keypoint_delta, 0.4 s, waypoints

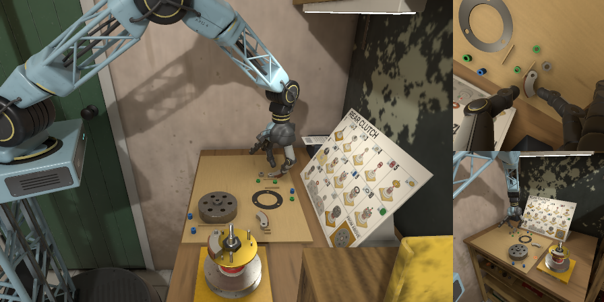R 174 512 866, 1 100 1, -53 0 85, 33, tips 0 -30 176, 30 125 157, 0 27 178, -30 123 159. Camera 570, -2 46 89, 100 4 0

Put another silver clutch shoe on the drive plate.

R495523498501500495498500504t500500500i500500500m500501500r500502498
